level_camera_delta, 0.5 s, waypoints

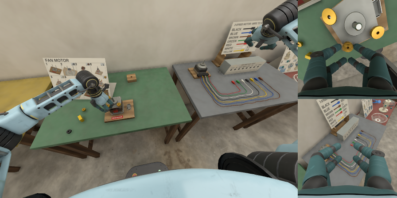R 518 205 492, 58 57 58, 71 0 -71, 28, tips 18 -22 131, 19 22 131, -19 22 131, -19 -23 131. L -259 506 317, 0 100 0, 94 0 -33, 26, tips 19 21 130, 19 -21 131, -19 -8 127, -19 9 127. Base. Camera 1444, 0 79 61, 100 0 0

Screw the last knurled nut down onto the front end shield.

R500500500500500500499t500500500i500500500m500500500r500501500 L500431499500500500502t499502501i500497500m500486504r500513504 B500500500
